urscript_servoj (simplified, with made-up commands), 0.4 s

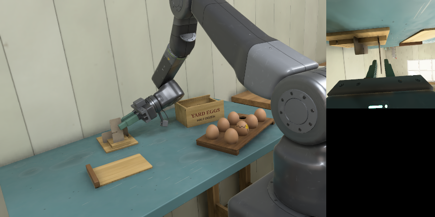R joints 10 67 60 76 79 54, 682 87 80, 17 94 -31, -98 18 0, 21. Torso joints 515. Base. Camera -143 460 405, 79 -53 -30, -59 -80 -11
servoj([0.1777, 1.1712, 1.0520, 1.3194, 1.3808, 0.9381])
rq_move(207)
set_torso([0.515])
set_base([0.000, 0.000, 0.0000])

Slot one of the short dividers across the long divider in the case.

servoj([0.1765, 1.1611, 1.0555, 1.3185, 1.3815, 0.9448])
rq_move(255)
set_base([0.000, 0.000, -0.0001])
